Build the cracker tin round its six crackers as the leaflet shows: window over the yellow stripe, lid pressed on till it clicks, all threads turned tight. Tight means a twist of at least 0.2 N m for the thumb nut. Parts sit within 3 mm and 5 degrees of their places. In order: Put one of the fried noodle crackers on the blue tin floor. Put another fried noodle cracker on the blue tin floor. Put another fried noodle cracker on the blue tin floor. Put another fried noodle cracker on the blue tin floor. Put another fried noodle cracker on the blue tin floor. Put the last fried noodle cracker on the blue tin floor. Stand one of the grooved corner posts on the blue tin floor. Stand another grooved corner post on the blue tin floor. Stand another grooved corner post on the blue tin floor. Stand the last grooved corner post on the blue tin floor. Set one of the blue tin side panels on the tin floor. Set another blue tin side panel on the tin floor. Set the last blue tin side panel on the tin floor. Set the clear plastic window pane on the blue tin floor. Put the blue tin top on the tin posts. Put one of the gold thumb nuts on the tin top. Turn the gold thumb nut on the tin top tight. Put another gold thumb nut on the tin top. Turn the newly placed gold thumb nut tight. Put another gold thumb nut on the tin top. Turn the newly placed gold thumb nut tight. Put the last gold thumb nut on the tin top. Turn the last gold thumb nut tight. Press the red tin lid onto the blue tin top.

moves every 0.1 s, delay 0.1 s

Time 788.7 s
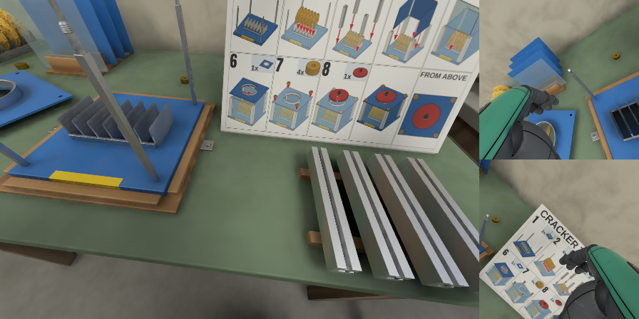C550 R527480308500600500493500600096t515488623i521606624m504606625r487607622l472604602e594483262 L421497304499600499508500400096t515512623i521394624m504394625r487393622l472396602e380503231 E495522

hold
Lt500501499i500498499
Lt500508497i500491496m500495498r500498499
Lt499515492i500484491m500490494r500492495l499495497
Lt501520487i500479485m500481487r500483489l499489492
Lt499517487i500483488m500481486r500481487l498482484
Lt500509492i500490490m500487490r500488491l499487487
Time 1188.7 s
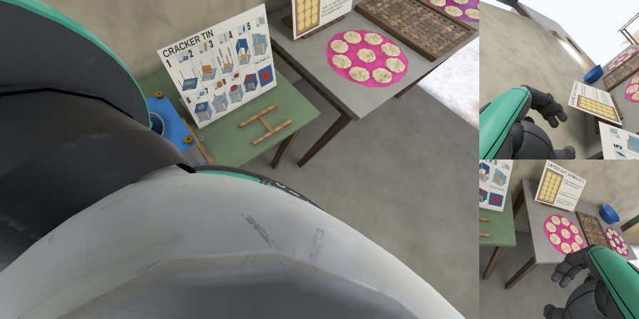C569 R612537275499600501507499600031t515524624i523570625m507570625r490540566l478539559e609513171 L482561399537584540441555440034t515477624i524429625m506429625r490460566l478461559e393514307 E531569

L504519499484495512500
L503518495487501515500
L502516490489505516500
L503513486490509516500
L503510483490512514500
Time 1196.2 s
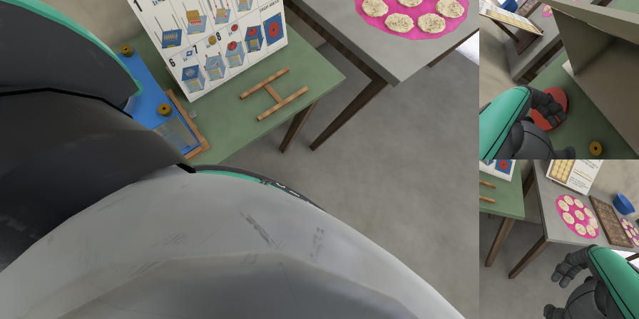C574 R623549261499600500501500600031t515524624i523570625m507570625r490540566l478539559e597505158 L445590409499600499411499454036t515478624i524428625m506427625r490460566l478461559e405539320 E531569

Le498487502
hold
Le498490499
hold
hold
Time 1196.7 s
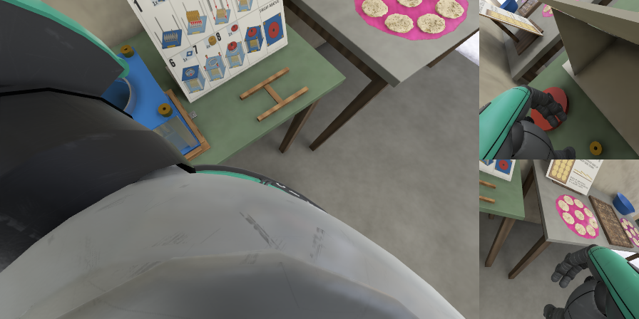C574 R623550261499600500501500600031t515524624i523570625m507570625r490540566l478539559e597505158 L445590409499600499411499454036t515478624i524428625m506427625r490460566l478461559e404534320 E531569

hold
L497511505500504500500
L494522509500508500500
L494531509500508500500
L496533505500505500500
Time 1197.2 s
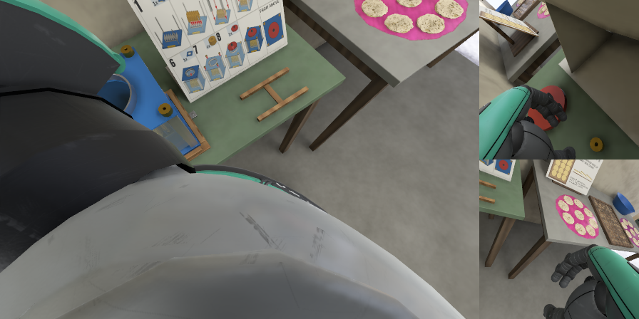C574 R623550261499600500501500600031t515524624i523570625m507570625r490540566l478539559e597505158 L443597412500600499408499461036t515478624i524428625m506427625r490460566l478461559e410538324 E531569

L500532499
L504528495500501500500
L505522492
L506518492
L504510494
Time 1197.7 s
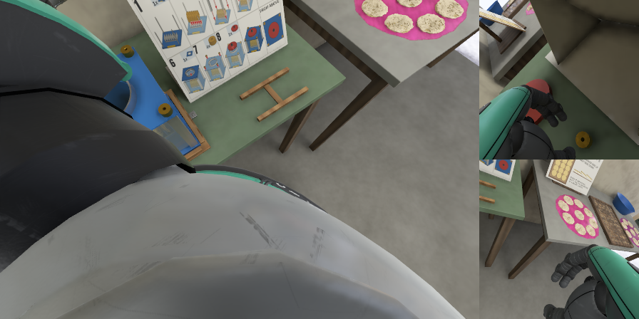C574 R623550261499600500501500600031t515524624i523570625m507570625r490540566l478539559e597505158 L444611409500600498407499464036t515478624i524428625m506427625r490460566l478461559e412543324 E531569

hold
hold
hold
L499510500
L499521500
L499527499e509508503
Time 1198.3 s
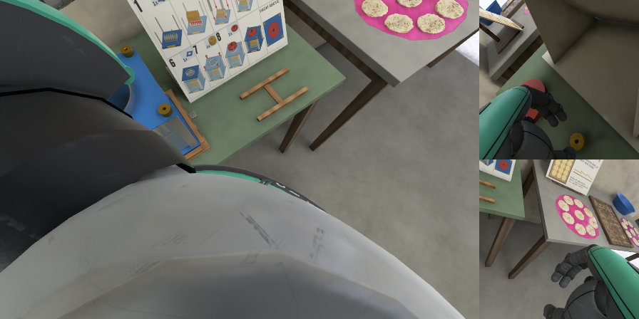C574 R623550261499600500501500600031t515524624i523570625m507570625r490540566l478539559e597505158 L445614409500600499407499464036t515478624i524428625m506427625r490460566l478461559e413545324 E531569

L499523500
L500514500
hold
hold
Lt500497500i500503500m500503500
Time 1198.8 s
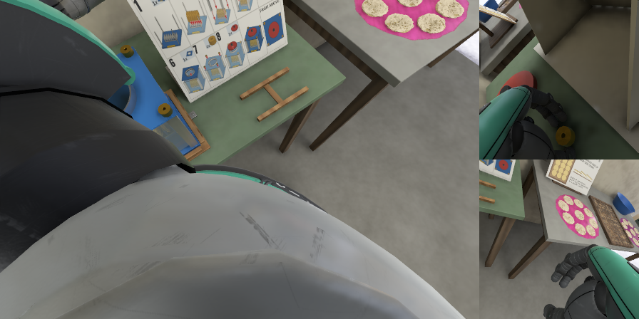C574 R623549261499600500501500600031t515524624i523570625m507570625r490540566l478539559e597505158 L445622408500600498407499464036t515478624i524428625m506428625r490460566l478461559e415547325 E531569

Lt500492500i500508500m500509500
Lt500498500i500501500m500501500
Lt500493499i499503499m500503499r500500499l500499499
Lt500490498i499505499m500504498r500500497l501500497
Ll501499497
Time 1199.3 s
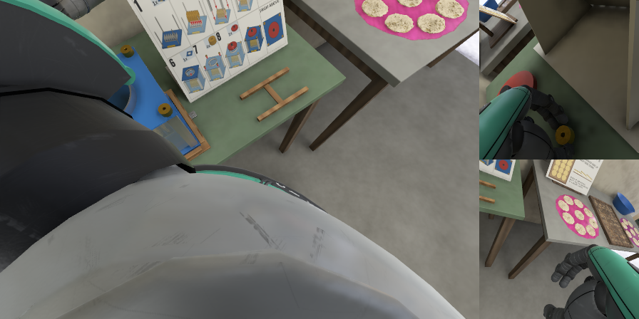C574 R623550261499600500501500600031t515524624i523570625m507570625r490540566l478539559e597505158 L445622408500600498407499464022t515470624i523434625m506434625r490460565l479461558e415546325 E531569

Lr500500497
Lt501494498r500500497l501499498
L500499500t501493498i500504499m500503499l500500498
R500498500 L500495500r500500497l500500498
R500496500501500500500 L500490501l500500498
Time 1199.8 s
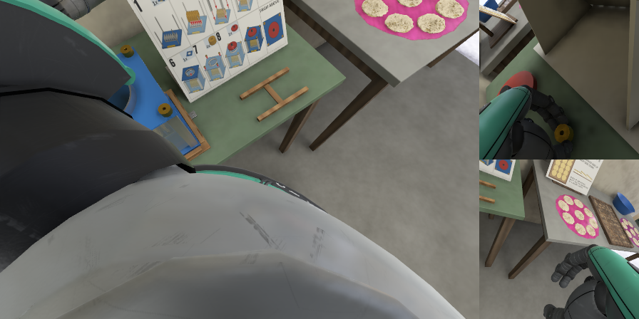C574 R623549261499600500501500600031t515524624i523570625m507570625r490540566l478539559e597505158 L445621408500600498407499464019t515469623i524435625m506435624r490460560l479460554e415546325 E531569

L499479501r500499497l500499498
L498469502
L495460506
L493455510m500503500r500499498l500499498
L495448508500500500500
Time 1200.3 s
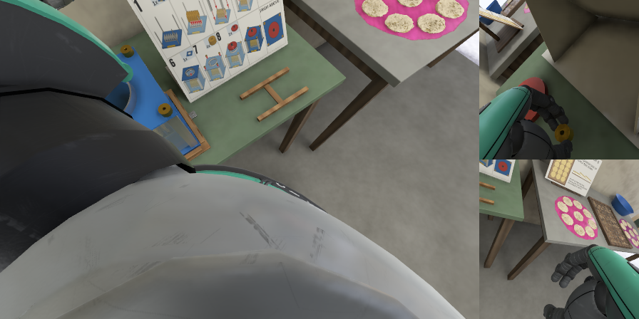C574 R623549261499600501501499600031t515524624i523570625m507570625r490540566l478539559e597505158 L444608410500600499407499464019t515469623i524435625m506435624r490459558l478459552e412541325 E531569

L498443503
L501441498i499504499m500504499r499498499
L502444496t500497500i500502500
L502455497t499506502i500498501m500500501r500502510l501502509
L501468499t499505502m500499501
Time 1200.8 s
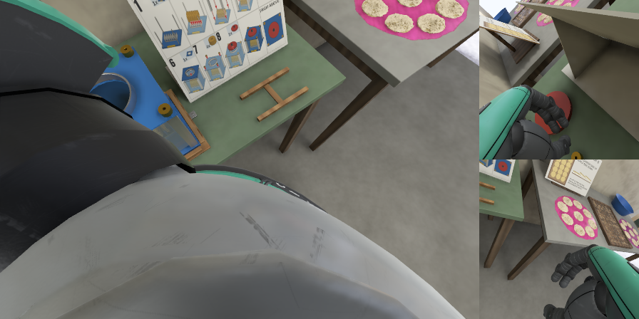C574 R623549261499600501501499600031t515524624i523570625m507570625r490540566l478539559e597505158 L443579411499600499407499463010t516463622i523439625m506439624r490458558l478459552e408533324 E531569

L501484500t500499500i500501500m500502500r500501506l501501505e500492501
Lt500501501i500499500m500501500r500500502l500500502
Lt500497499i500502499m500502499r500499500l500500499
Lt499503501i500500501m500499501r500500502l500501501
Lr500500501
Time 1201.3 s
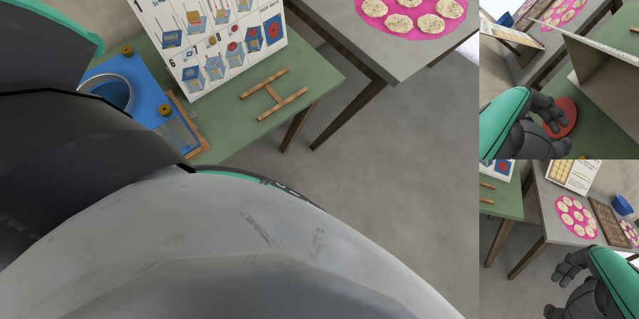C574 R623549261499600501501499600031t515524624i523570625m507570625r490540566l478539559e597505158 L443575411499600499407499463011t515465623i523438624m506440624r490460565l479461558e408531324 E531569

L500497500t500508501i500495501m500494501l500500501
R500499500 L500488500t500512501i500490500m500489500
L500479500t500510500
R500499499 L500477500
L500482500
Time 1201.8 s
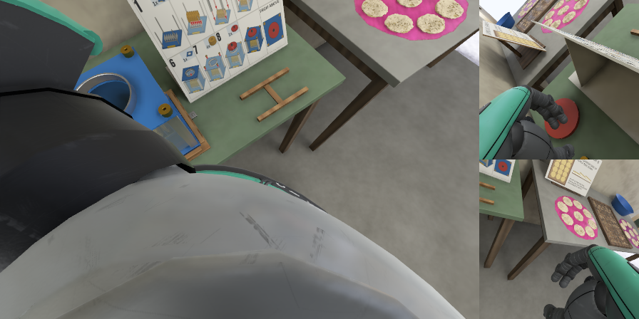C574 R623549261499600501501499600031t515524624i523570625m507570625r490540566l478539559e597505158 L443569411499600499407499463033t515477625i523429626m506429625r490460566l479461559e408529324 E531569

L500490500i500499500
hold
hold
hold
R500503500499501500500e501504501 L501504500e501508501
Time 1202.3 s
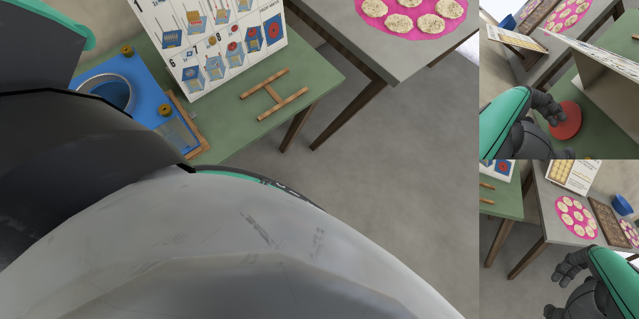C574 R623549261499600501501499600031t515524624i523570625m507570625r490540566l478539559e596505158 L443566411499600499407499463036t515478624i523428626m506428625r490460566l479461559e409529325 E531569

R500512501e501512502 L501513500e503522502
R500521501e501519503 L501523500499500501500e504535503
R501526501e499522502 L500527501e504540503
R501525501e498522501 L500525500e503539503
R500519500e497522501 L500519499e503537503
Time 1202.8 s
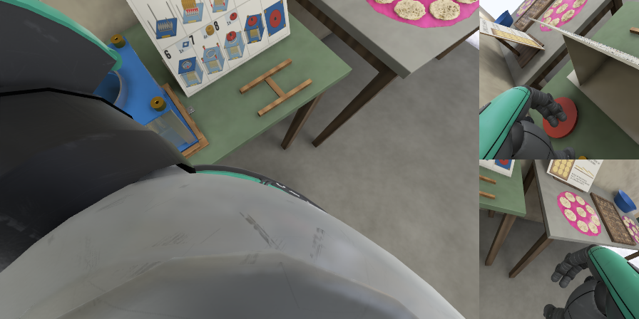C575 R621550259499600500502500600031t515524624i523570625m507570625r490540566l478539559e595505156 L442568409499600498407498463036t515478624i523428626m506428625r490460566l479461559e409536323 E531569

R499510498e497520500 L499508499501500500500e504532504
R499502498 Le505520504
hold
L499498499
hold
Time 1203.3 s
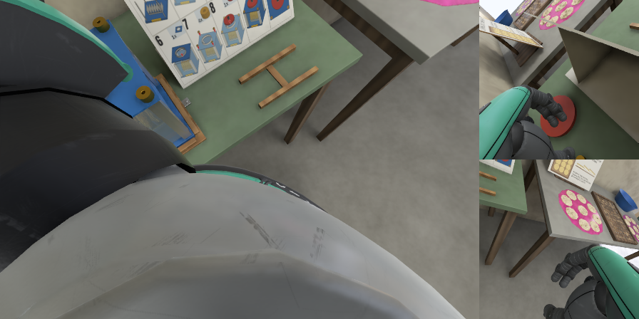C576 R620547257500600500502500600031t515524624i523570625m507570625r490540566l478539559e593505154 L440564406499600499407499463036t515478624i523428626m506428625r490460566l479461559e409539322 E531569

hold
hold
Le496494499
L501500500e493488497
Le491484497
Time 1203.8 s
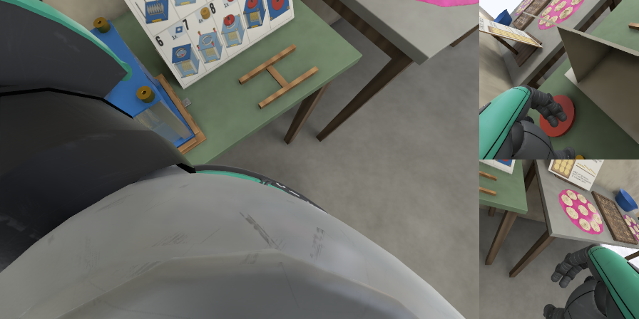C576 R620547257499600500502500600031t515524624i523570625m507570625r490540566l478539559e593505154 L440564406499600499407498463036t515478624i523428626m506428625r490460566l479461559e407536321 E531569

L500499500500500499500e493485497
Le494486497
Le495487497
Le495488497
Le496489498
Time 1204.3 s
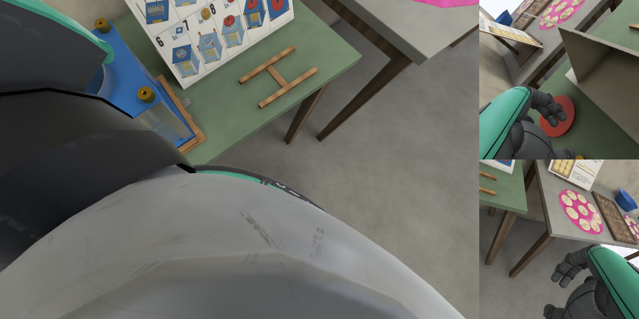C576 R620547257499600500502500600031t515524624i523570625m507570625r490540566l478539559e593505155 L440564407499600499407499463036t515478624i523428626m506428625r490460566l479461559e405529320 E531569

hold
Le498490499
hold
Le498489499
hold
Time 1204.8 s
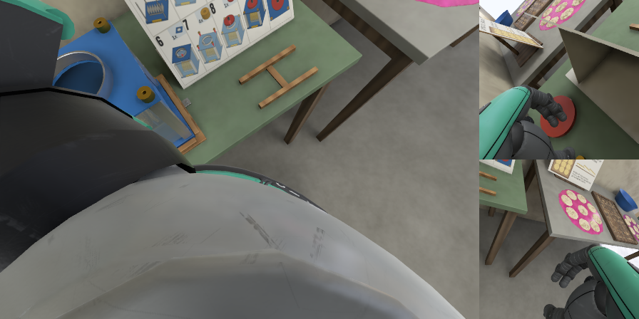C576 R620547257499600500502500600031t515524624i523570625m507570625r490540566l478539559e593505154 L440564406499600499407499463036t515478624i523428626m506428625r490460566l479461559e403525320 E531569

L500500500e498491499
Le498490498
hold
Le499492500
hold
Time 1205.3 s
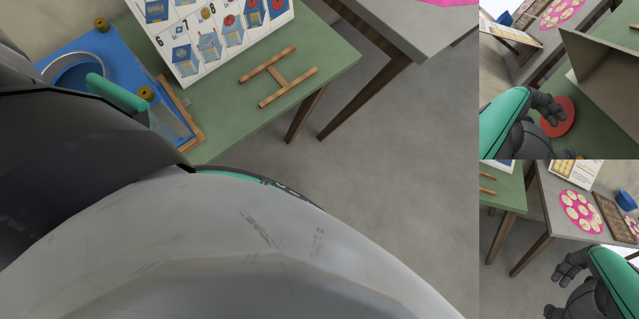C576 R620547257499600500502500600031t515524624i523570625m507570625r490540566l478539559e593505154 L440564406499600499407499463036t515478624i523428626m506428625r490460566l479461559e403521319 E531569

hold
hold
hold
L499511506500495500500e500497500
L496525512500489500500e502501502
L493540519500483500500
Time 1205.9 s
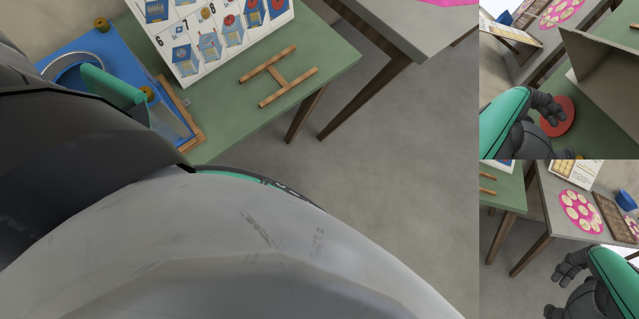C576 R620547257499600500502500600031t515524624i523570625m507570625r490540566l478539559e593505155 L439569409499600499410499457036t515478624i523428626m506428625r490460566l479461559e403520320 E531569

L492550524500478500500
L491554526500476500500
L491551525501477500500
L493541519501482500500
L495528513501488500500
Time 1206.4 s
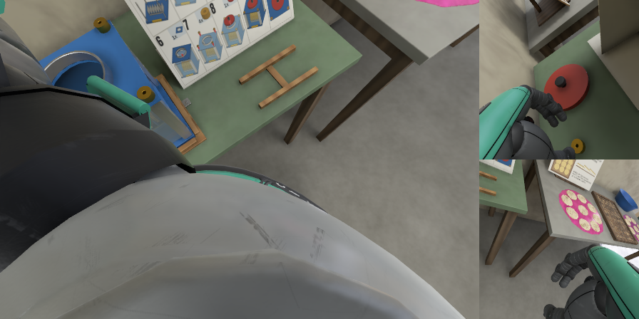C576 R620547257499600500502500600031t515524624i523570625m507570625r490540566l478539559e593505154 L436591419500600498429499430036t515478624i523428626m506428625r490460566l479461559e409526324 E531569

L497514507501494500500
hold
hold
hold
L500508500
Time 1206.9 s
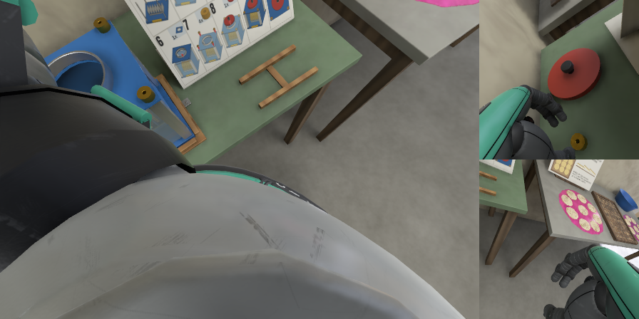C576 R620547257499600500502500600031t515524624i523570625m507570625r490540566l478539559e593505154 L435596422500600499435499424036t515478624i523428626m506428625r490460566l479461559e410527325 E531569

L500515500500499500500
L501521500
L500520500
L500518499e506505504
L500515499
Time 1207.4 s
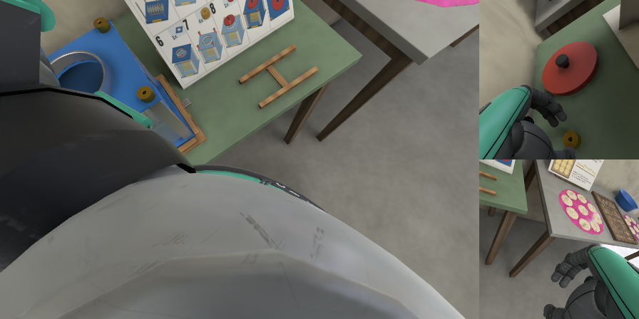C576 R620547257499600500502500600031t515524624i523570625m507570625r490540566l478539559e593505154 L435605421500600499435499424036t515478624i523428626m506428625r490460566l479461559e413531326 E531569

L500508500
hold
hold
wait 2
Lt500497500i500504500m500503500
L500500500t500492500i500506500m500509500
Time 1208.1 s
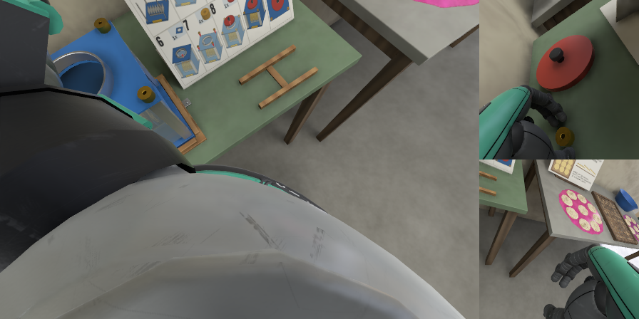C576 R620547257499600500502500600031t515524624i523570625m507570625r490540566l478539559e593505154 L435608422500600499435499424035t515478624i523429626m506428625r490460566l479461559e414531327 E531569

Lt500490500i500506500m500505500
Lt500496500i500506500m500506500
Lt500496500i500505500m500504500
Lt500498499i500502499m500502499
Lt501493498i500502499m500503498r500500498l500500498
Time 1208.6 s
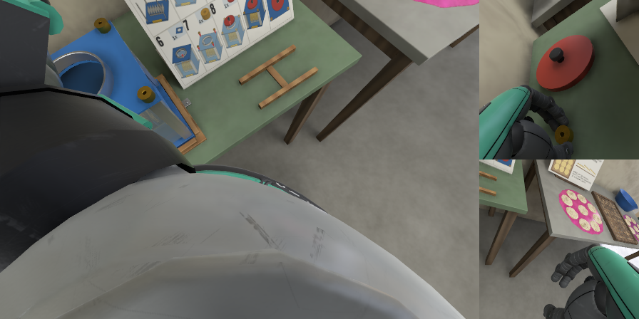C576 R620547257499600500502500600031t515524624i523570625m507570625r490540566l478539559e593505154 L435608422500600499435499424021t515471624i524436625m506436625r490460566l479461559e414531327 E531569

Lt501491497i500502499m500503498r500500497l501500497
Lt501491498i499504499m500504499
Lm500505499r500500497l501499497
Lr500500497
Lm500505498l500500498
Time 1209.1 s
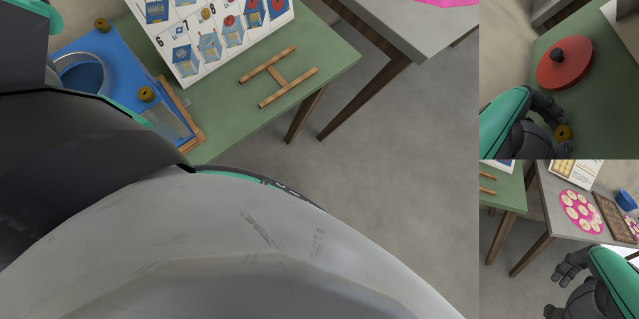C576 R620547257499600500502500600031t515524624i523570625m507570625r490540566l478539559e593505154 L435608422500600499435499424019t515470624i523436625m506436626r490460562l479460555e414531327 E531569

R500501500 L500499500r500500497l500500498
R500507499501499500500 L500496500
R499513499 L500491500t500492498r500499497l500499498
R499510499 L500481500
L499471500
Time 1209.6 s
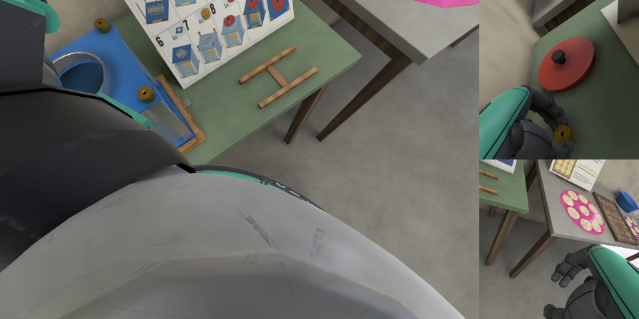C576 R620551257499600501501499600031t515524624i523570625m507570625r490540566l478539559e593505154 L435605422500600499435499424019t515470624i523436625m506436625r490459558l479459552e412530326 E531569

R500500500 L500459500i500504499r500499498l500499499
L500454499
L500459499
L500471500r499499499l500500499
L500485500
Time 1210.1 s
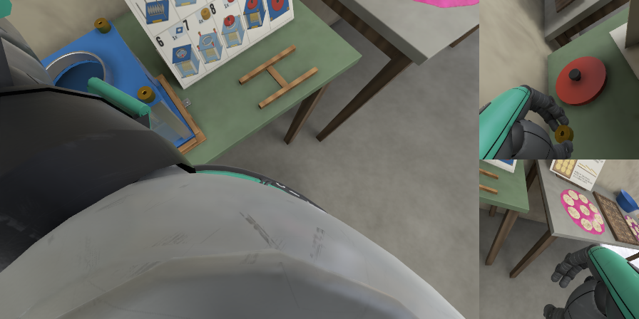C576 R620551257499600501501499600031t515524624i523570625m507570625r490540566l478539559e593505154 L435585422500600500435499424019t515470624i524436625m506436625r490458556l478458551e408524323 E531569

hold
hold
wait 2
B497498506
B492496517
B487492531
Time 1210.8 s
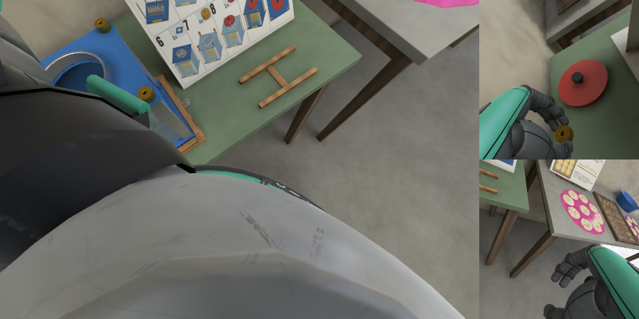C576 R620551257499600500501500600031t515524624i523570625m507570625r490540566l478539559e592505153 L435585422500600499435499424019t515470624i524436625m506436625r490458556l478459551e408523322 E531569

B482489543
B476486554
B472484563
B469481572
B467479578
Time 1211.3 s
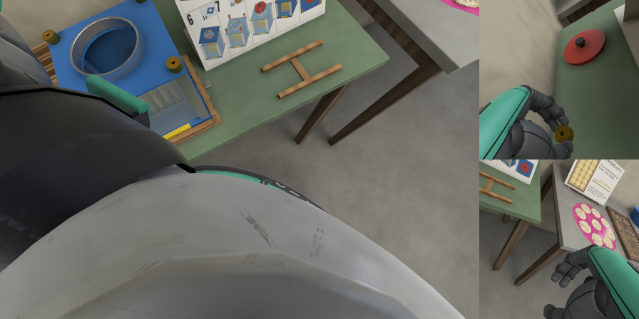C576 R620551257499600501501500600031t515524624i523570625m507570625r490540566l478539559e595505155 L435584422500600499435499424019t515470624i524436625m506436625r490458556l478459551e405523319 E531569

B465478582
B465477583
B465477584
L501499500 B466478580
B467480575
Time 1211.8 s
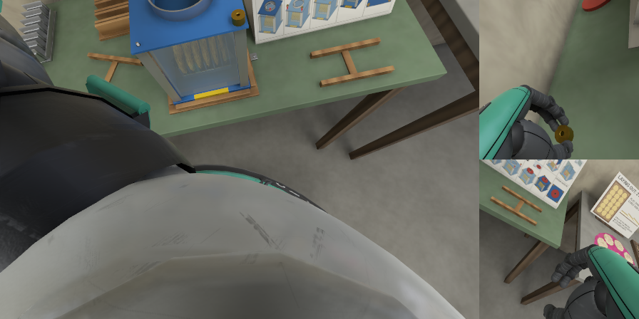C576 R620551257499600501501499600031t515524624i523570625m507570625r490540566l478539559e593505154 L435584422500600499435499424019t515470624i524436625m506436625r490458556l478459551e408523323 E531569

B470482568
B475485560
B480488548
B484491536
B489494524
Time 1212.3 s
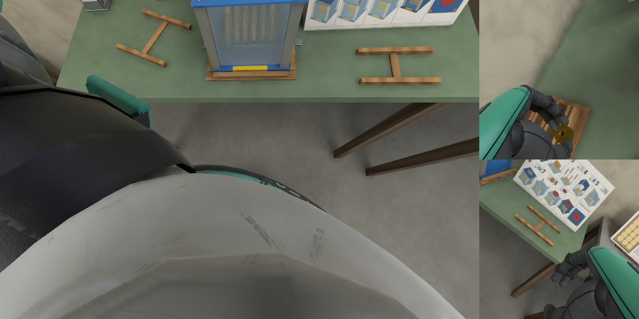C576 R620551257499600501501499600031t515524624i523570625m507570625r490540566l478539559e594505155 L435584422500600499435500424019t515470624i524436625m506436625r490458556l478459551e407524322 E531569

hold
hold
hold
hold
hold
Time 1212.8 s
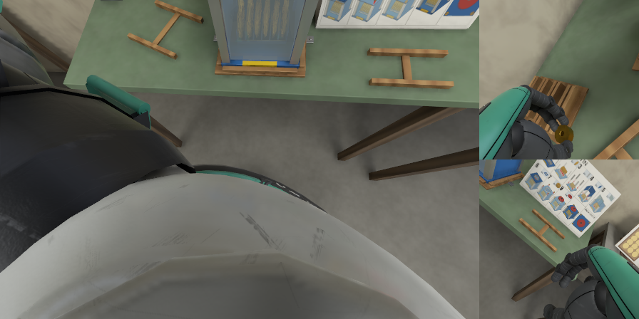C576 R620551257499600500501500600031t515524624i523570625m507570625r490540566l478539559e593505154 L435584422500600499435499424019t515470624i524436625m506436625r490458556l478459551e408523323 E531569

Lt499492498r500499500
hold
hold
hold
E499493
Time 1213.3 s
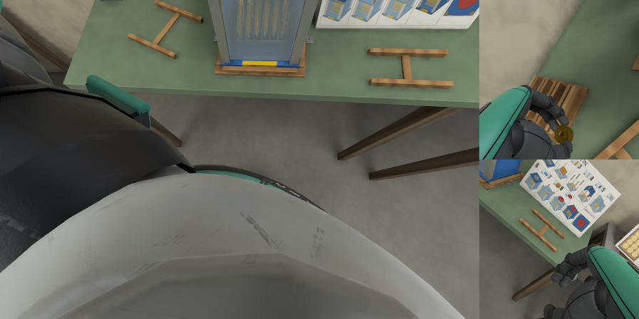C576 R620551257499600501501499600031t515524624i523570625m507570625r490540566l478539559e593505154 L435584422500600499435499424019t515470624i524436625m506436625r490457556l478459551e408523323 E531569

E496470
E491437
E485401
E481374
E479361
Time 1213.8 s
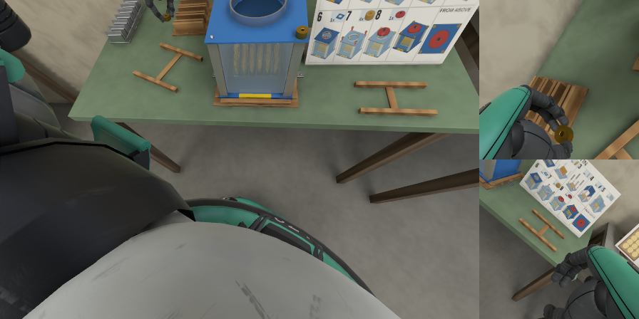C562 R619554256499600501498499600031t515524624i523570625m507570625r490540566l478539559e595508152 L428587414500600499438499422019t515470624i524436625m506436625r490457556l478459551e405526315 E529554

E480364
E483384
E488418
hold
hold
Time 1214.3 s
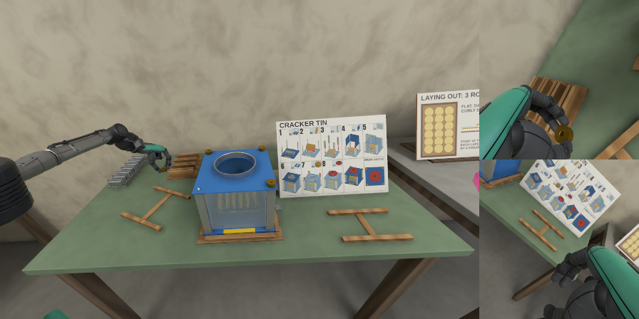C527 R616566257499600501489499599031t515524624i523570625m507570625r490540566l478539559e601519152 L412599399500600499445499416019t515470624i524436625m506436625r490457556l478459551e397538298 E523518

hold
hold
hold
hold
hold
L502487498500499500500
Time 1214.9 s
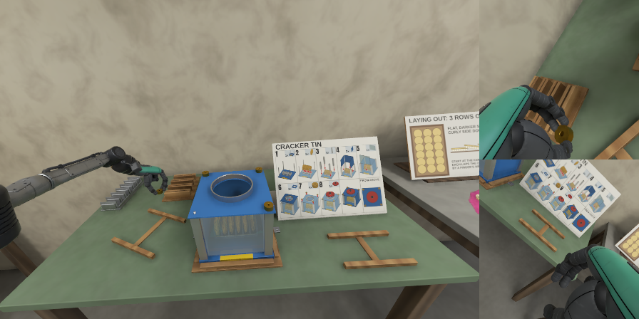C526 R615566258499600500489499599031t515524624i523570625m507570625r490540566l478539559e601520152 L411599398500600499445499416019t515470624i524436625m506436625r490457556l478459551e397539297 E523517

L505475495500497500500t501492498
L514465485500490500500
L524465474499482500500
L535470465499475500500
L541477459500471500500
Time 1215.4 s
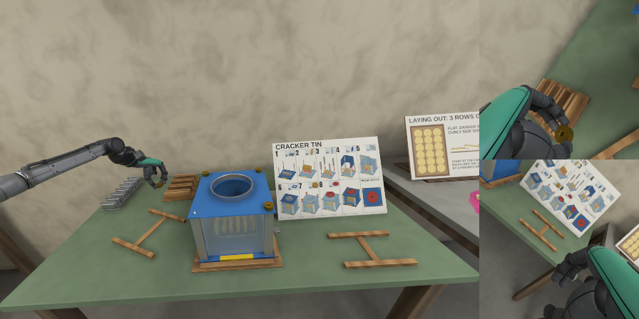C526 R615566258499600500489499599031t515524624i523570625m507570625r490540566l478539559e601520152 L420585389500600499465499406019t515470624i524436625m506436625r490457556l478459551e388537286 E523517

L544481456500468500500
L545481455500467500500
L546481455499467500500
L546481455499467500500
L547481455498467500500
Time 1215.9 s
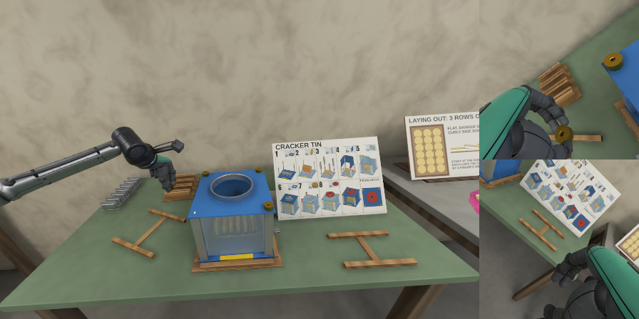C526 R615566258499600500489499599031t515524624i523570625m507570625r490540566l478539559e601520152 L442575367500600502520502402019t515470624i524436625m506436625r490457556l478459551e385537282 E523517

Re500500500 L547482454498467500500e524480533
L547482454498467501500e532475538
L546482454498467501500e539471539
L543487457498470501500e543471536
L538493463498474501500e542465527
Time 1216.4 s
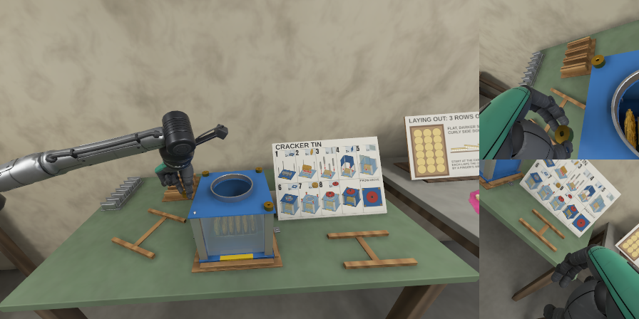C526 R615566258499600500489499599031t515524624i523570625m507570625r490540566l478539559e601520152 L464566345500600503569502428019t515470624i524436625m506436625r490457556l478459551e400526299 E523517

L525506475497483501500e530470515
L511515488497492500500e516481505
L502514496498497500500e506492501
L500507499
L500501500499500500500
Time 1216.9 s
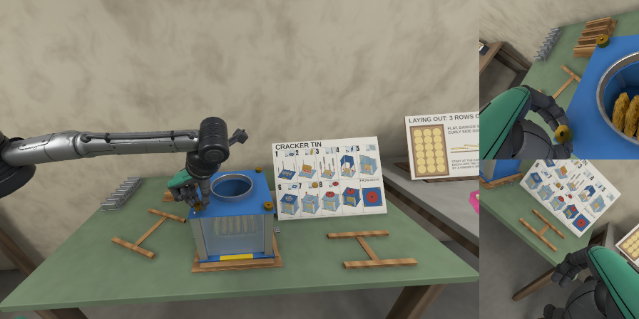C526 R615566258499600500489499599031t515524624i523570625m507570625r490540566l478539559e601520152 L470570338499600501580501440019t515470624i524436625m506436625r490457556l478459551e408517302 E523517

hold
hold
L496500499
L492501498500499501500e495498496
L491502498e496496495
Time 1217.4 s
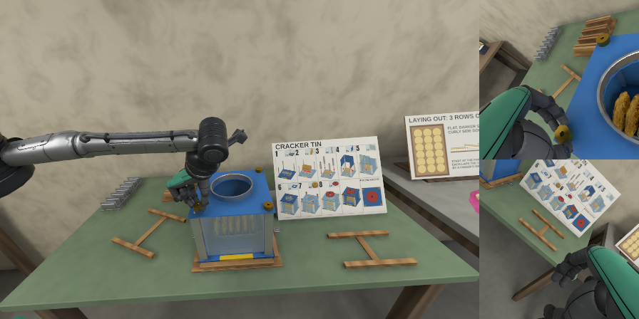C526 R615566258499600501489499599031t515524624i523570625m507570625r490540566l478539559e601520152 L469571337499600501580501440019t515470624i524436625m506436625r490457556l478459551e407517302 E523517

L493503499500498501500e497495496
L496504499
L498503500
L499504500
L500504500500502500500
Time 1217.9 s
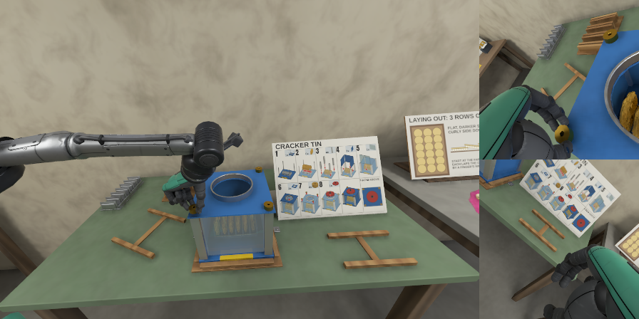C526 R615566258499600501489499599031t515524624i523570625m507570625r490540566l478539559e601520152 L467572337498600501581502441019t515470624i524436625m506436625r490457556l478459551e406516301 E523517

L500502499500512500500
L500501499500524500500
L500500500500535499500
L499499500500538499500
L499497500501527499500
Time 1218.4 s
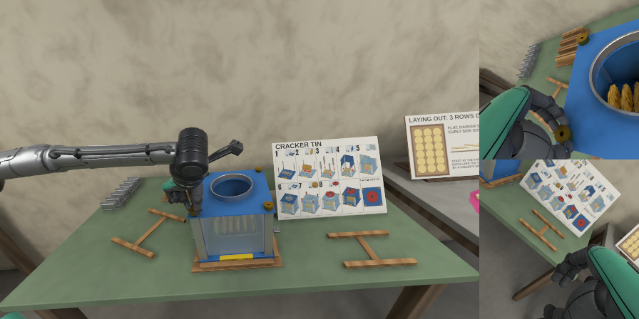C526 R615566258499600501489499599031t515524624i523570625m507570625r490540566l478539559e601520152 L467573337499600500545501411019t515470624i524436625m506436625r490457556l478459551e397523295 E523517

L500496500
L500497500500502500500
hold
L500499500
hold
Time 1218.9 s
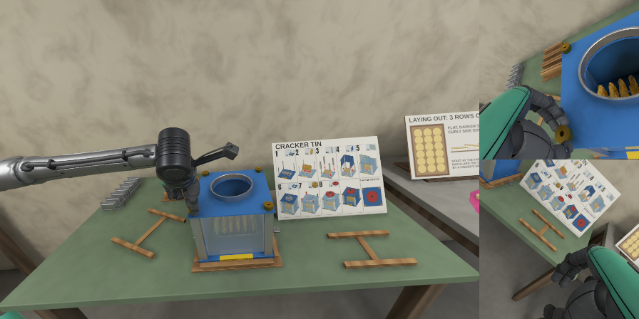C526 R615566258499600501489499599031t515524624i523570625m507570625r490540566l478539559e601520152 L467572337499600501540501409019t515470624i524436625m506436625r490457556l478459551e394525292 E523517

hold
L500498499500497499500
L500496499500492499500
L499496500500485499500
L500497500500478500500
